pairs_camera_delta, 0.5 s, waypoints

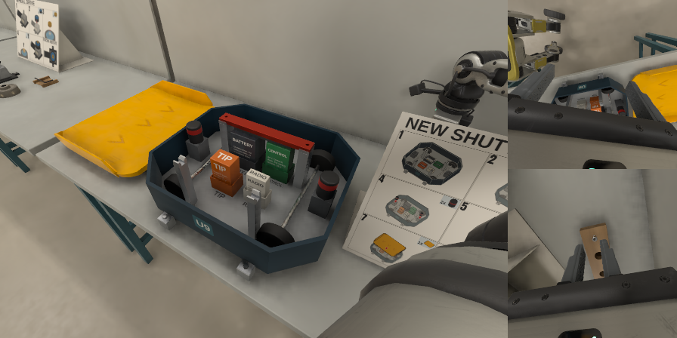R 438 -49 602, -1 71 70, 66 -53 54, 24. L -308 -33 148, 0 71 71, -53 -60 60, 110. Base. Head -32 45. Camera 487, 0 -71 -71

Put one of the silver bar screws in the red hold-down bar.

R: position x=+10 y=+9 z=+2 rotation rx=-0.1 ry=+0.3 rz=+0.0 | L: position x=+0 y=+0 z=+0 | base forward=+0 left=+0 turn_left=+0.0 | head pan=+0.2 tilt=+0.0
